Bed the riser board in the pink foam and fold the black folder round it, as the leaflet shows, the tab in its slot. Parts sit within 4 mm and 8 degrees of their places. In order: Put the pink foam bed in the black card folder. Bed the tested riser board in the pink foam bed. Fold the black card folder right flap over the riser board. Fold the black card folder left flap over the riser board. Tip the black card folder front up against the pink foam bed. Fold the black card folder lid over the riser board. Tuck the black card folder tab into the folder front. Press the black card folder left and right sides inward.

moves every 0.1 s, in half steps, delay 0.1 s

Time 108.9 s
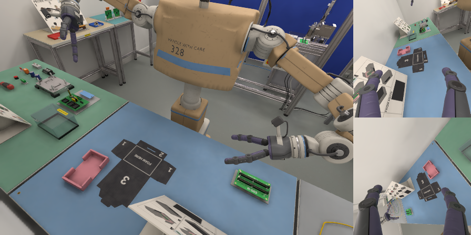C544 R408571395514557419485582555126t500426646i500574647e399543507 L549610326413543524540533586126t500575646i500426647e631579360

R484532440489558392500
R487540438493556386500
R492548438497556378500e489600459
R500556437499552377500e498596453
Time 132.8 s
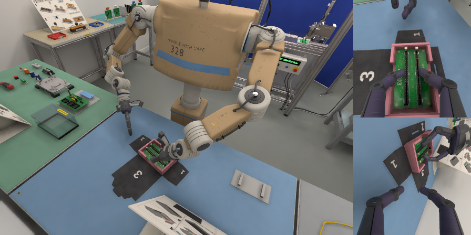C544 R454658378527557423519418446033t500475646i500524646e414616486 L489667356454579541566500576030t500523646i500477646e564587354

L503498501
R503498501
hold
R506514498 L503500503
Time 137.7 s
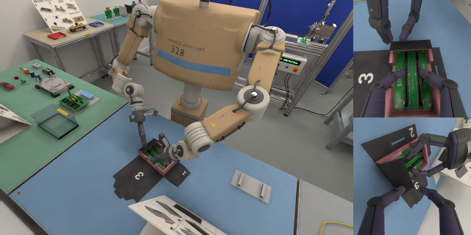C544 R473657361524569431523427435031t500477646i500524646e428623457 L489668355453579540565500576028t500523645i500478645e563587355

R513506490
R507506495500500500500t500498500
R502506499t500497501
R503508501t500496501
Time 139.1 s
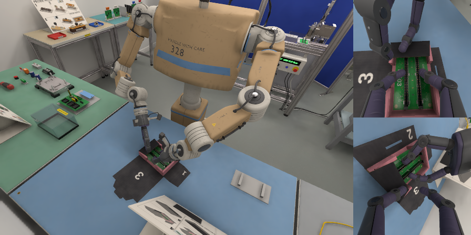C544 R477659358523570433524429434028t500480645i500524646e431624453 L489667355453579540565500576028t500522645i500478646e564587354

Rt500483504 L502496504t500502500i500498500
Rt500482504
Rt500481504
Rt500481504
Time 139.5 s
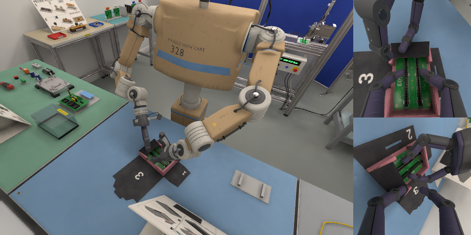C544 R477659358523570433523429434029t500479645i500524646e431624453 L489667356453579540565500576033t500524645i500475646e565587354

Rt500480503 Li500501500
Rt500479503
hold
Rt500479503
Rt500478503
Li500501499
hold
Rt500478503 L501498502i500502499
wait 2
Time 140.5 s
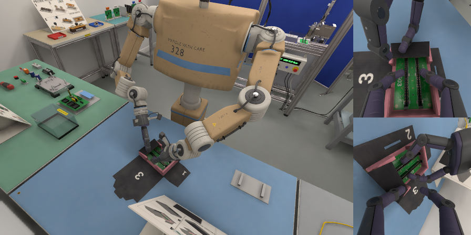C544 R477658357523570433523429434031t500477645i500524646e431624453 L489667355453579540565500576032t500524645i500476645e564587354

L504478500t500502501i500499501
L509458496498500501500t500498500i500504500
L513454490493504505500t500494499i500510498
L517460484487510510500t500490497i500514496
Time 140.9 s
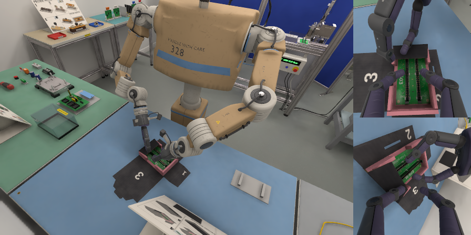C544 R477658357524570433523429434031t500477645i500524646e431624453 L490662354453579539565501576031t500524645i500477646e567586353

L524472479474520520500t500502501i500497501e552482480
L526480474462528529500
L527486471458530530500i500490503
L528488469457530531500
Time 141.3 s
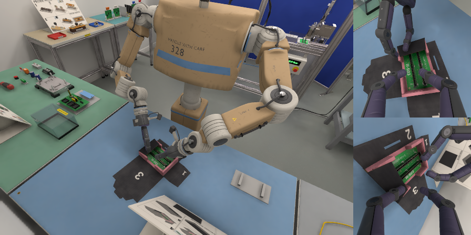C544 R477658357523570433523429434031t500477645i500524646e431623453 L495657349446578530574528561028t500524646i500479646e579582349

L528488469457532533500
L530488468456532534500
L528490469455530532500
L529492471457530531500
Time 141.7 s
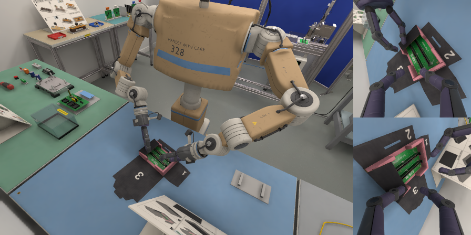C544 R477658357523570433523429434031t500477645i500524646e431623453 L500654341433572519574561529032t500525646i500476646e593582348

L529496471456532534500
L530502468459530532500
L542520461472518522500
L552536452488508514500
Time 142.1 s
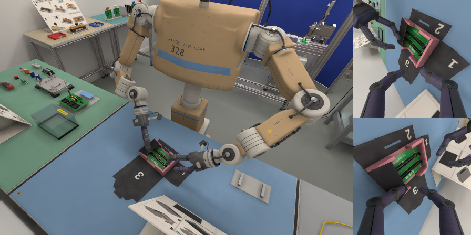C544 R477658357523570433523429434031t500477645i500524646e431623453 L506655334422560515560580493032t500525646i500476646e604585350

L542540465
L523538482
L508534494
L501530502
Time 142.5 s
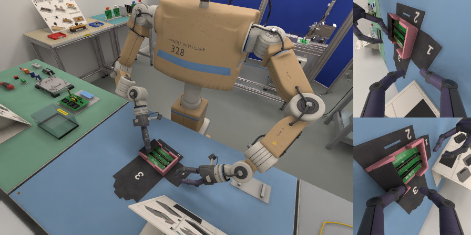C544 R477658357523570433524429434031t500477645i500524646e431623453 L514663327420557515557582489032t500525646i500476646e604589352

L499516503
hold
Rt500479503 Lt500504501
Lt500505501
Lt500506502
Lt500507502
hold
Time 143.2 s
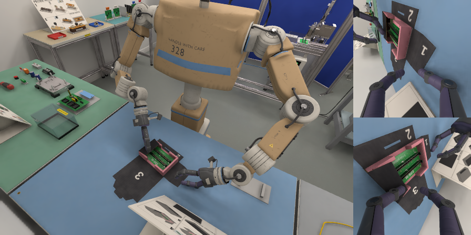C544 R477658357523570433524429434031t500477645i500524646e431623453 L514666327420557515557582489029t500522645i500476646e602591352

Lt500508502
Lt500509502
L506500500
L514500496t500510502
L514500496
Lt500508502
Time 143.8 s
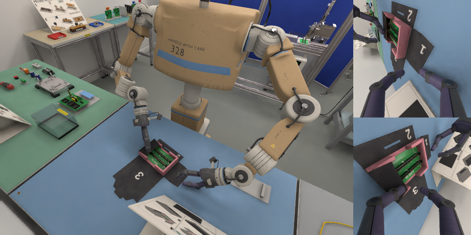C544 R477658357523570433523429434031t500477645i500524646e431623453 L515666326420557515556582489031t500524646i500476646e603591352

Lt500508502
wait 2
Rt500480503 L495500509t500508502
L488500514
L486500514e495498498
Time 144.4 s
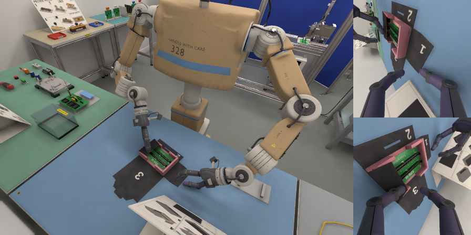C544 R477658357523570433523429434031t500477645i500524646e431623453 L515666327420557515556582489033t500525646i500476646e603591352

Re494498500 L489500511e495498498
Rt500480504 L493496509502500506500e498504501
L496492510502500510500
L498488510504500516500t500504501
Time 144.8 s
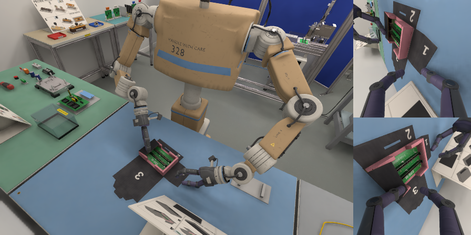C544 R477658357523570433524429434031t500477645i500524646e430623452 L514665327418556515555583489036t500528647i500476646e604590352

L498482510506500519500t500502500
L495476513504500520500t500498500
Rt500480503 L489472515503500518500t500495499
L482472520t500492499
